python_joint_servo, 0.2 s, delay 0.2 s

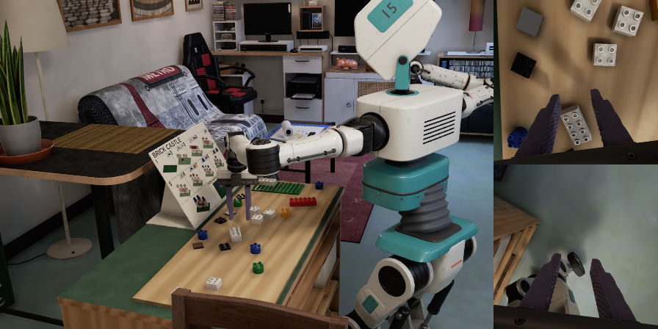R joints 128 92 -105 133 -75 107 -98, 280 -371 195, 0 0 -100, -63 -78 0, 44. L joints 91 83 -98 111 -93 83 -18, 379 424 61, 0 0 -100, -72 -69 0, 44. Torso joints 333. Base. Camera -897 1406 803, 74 -59 -33, -64 -77 -4
right.servo_j([2.234, 1.606, -1.836, 2.319, -1.308, 1.876, -1.704])
right.gripper.move(0.044)
left.servo_j([1.585, 1.453, -1.710, 1.940, -1.615, 1.450, -0.318])
left.gripper.move(0.044)
torso.move(0.333)
base.move(0.000, 0.000, 0.000)

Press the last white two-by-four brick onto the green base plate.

right.servo_j([2.234, 1.605, -1.836, 2.319, -1.309, 1.876, -1.703])
left.servo_j([1.564, 1.594, -1.698, 1.945, -1.623, 1.446, -0.210])
